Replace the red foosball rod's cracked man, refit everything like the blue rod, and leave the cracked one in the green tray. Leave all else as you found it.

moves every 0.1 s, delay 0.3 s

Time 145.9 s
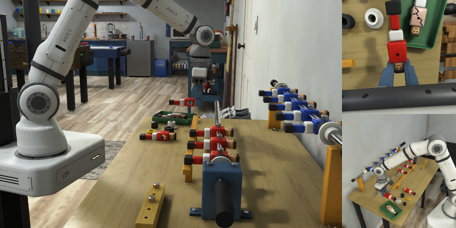C513 R527565564496600500513500599017e451465538

R532504514501500500500
R534505506
R530505498
R520504490
R510502488
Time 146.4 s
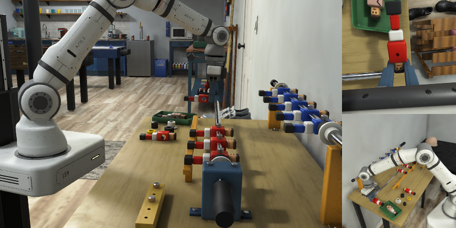C513 R542566578495600500513500599017e465477545

R503500493
R501500498
hold
hold
R499500497
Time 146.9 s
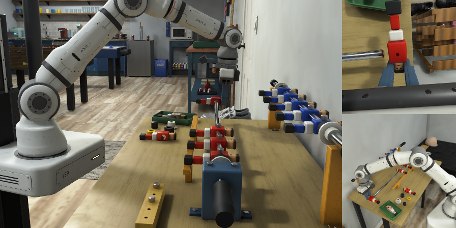C513 R549568575495600501513500599017e469479544

R499499493
R499499489
R499499486
R498500484
R498500481
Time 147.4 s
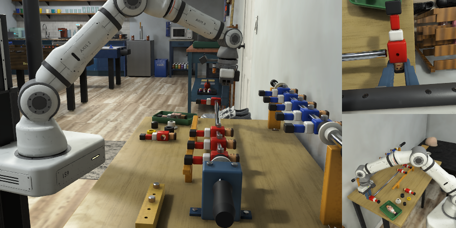C513 R549567572495600501513500599017e468479543

R497499475
R497500468
R496500457
R495500449
R495499444
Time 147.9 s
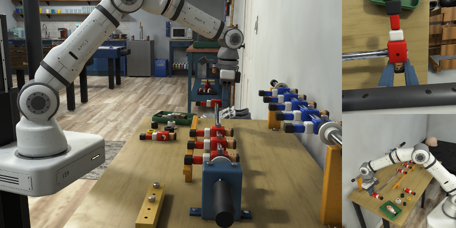C513 R547568559495600501513500599017e466476538

R495499444
R495500444
R495500444
R494500443
R494499444499500499500
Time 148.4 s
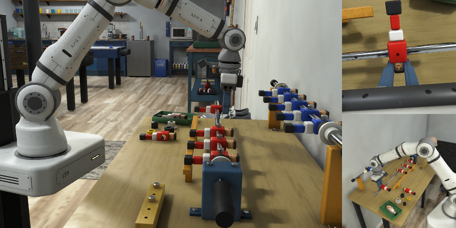C513 R544567534495600501513500599017e462471526

R495499446
R495499451499500498500
R496499461499500497500
R497498473499500496500
R498499484
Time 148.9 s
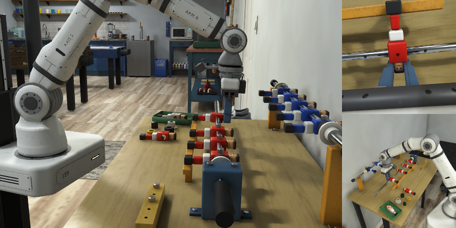C513 R541567507497600501512500599018e459468515

R499500491
R499500496
hold
hold
R500499500500500500512
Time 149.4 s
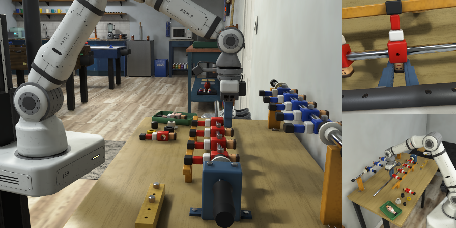C513 R540567499500600500512500599018e457467512

R500498500
R500497500
R500496500
R499489499
R498480497
R495474491
